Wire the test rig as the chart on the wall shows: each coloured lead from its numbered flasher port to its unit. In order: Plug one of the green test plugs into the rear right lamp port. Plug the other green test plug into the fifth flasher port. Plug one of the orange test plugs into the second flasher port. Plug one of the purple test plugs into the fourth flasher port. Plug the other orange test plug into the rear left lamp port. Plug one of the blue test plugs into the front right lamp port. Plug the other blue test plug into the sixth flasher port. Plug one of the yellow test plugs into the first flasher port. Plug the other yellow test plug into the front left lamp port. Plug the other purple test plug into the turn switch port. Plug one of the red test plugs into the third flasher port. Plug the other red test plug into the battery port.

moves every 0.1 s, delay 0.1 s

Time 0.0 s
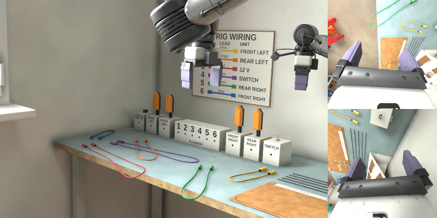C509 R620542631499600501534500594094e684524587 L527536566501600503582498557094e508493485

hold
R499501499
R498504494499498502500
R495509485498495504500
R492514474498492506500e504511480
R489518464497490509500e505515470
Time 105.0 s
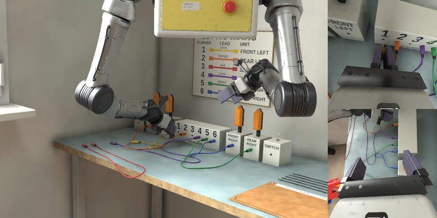C509 R558558657433561542560512579094e592542557 L510600707559556558570500429010e443551613

hold
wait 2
L503501503
L507501506501501500500
L508500507
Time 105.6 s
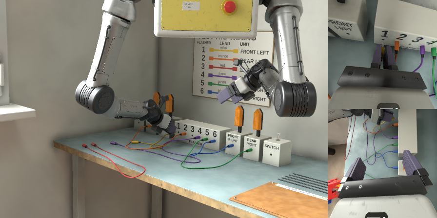C509 R558558657433561542560512579094e592542557 L511600707559556558570500429010e443551613

L505500505
L504500503
L504499504
L506498506
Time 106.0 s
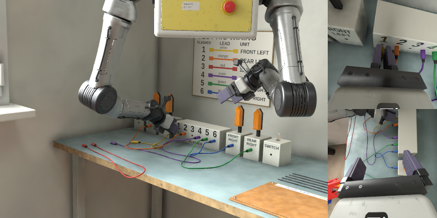C509 R558558657433561542560512579094e592542557 L513600709559556558569500428010e445552616

L508497508
L509496509
L511496510
hold
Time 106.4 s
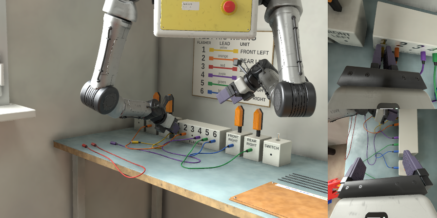C509 R558558657433561542560512579094e592542557 L514600710559558557569500428010e447552617

L509496508
hold
L507496506
L504497503
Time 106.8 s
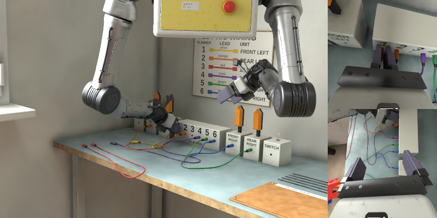C509 R558558657433561542560512579094e592542557 L515600711558558557570501428010e448552618

L501499500
L499500499
L498500497
hold
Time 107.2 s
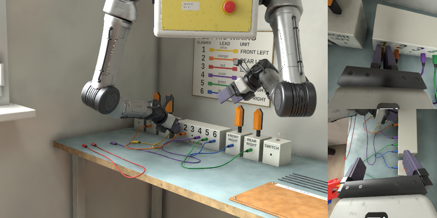C509 R558558657433561542560512579094e592542557 L515600711559556558570501428010e447552617

hold
hold
L498501497499500500517
hold
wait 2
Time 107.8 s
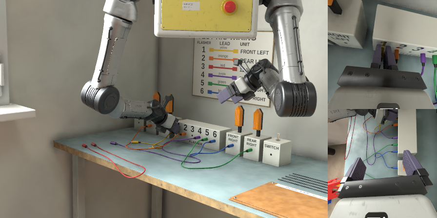C509 R558558657433561542560511579094e592542557 L515600711559556558570500428010e447552617

hold
hold
hold
hold
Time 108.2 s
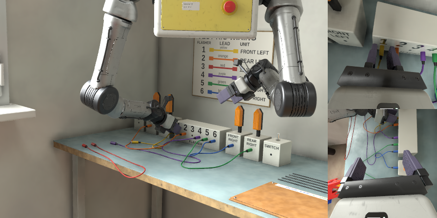C509 R558558657433561542560512579094e592542557 L514600710559556558570500428027e446552616

L496494496
L489484490
L483476484
L480472481
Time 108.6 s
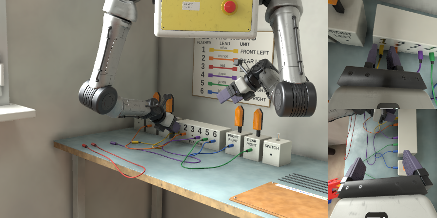C509 R558558657433561542560512579094e592542557 L512597709559556558570500428027e444551614

L484477485
L492488493
hold
hold
